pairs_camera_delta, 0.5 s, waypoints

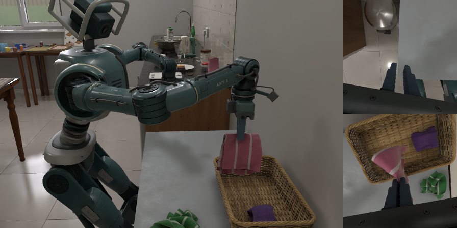R 212 66 939, 1 94 34, -3 34 -94, 3. L -11 -32 1496, 1 93 36, -17 35 -92, 16. Base. Camera 1395, -1 -93 -36

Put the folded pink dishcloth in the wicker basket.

R: position x=+45 y=+48 z=-27 rotation rx=+1.0 ry=-1.8 rz=-1.8 grip=-3 | L: position x=+0 y=+0 z=+0 | base forward=+0 left=+0 turn_left=+0.0
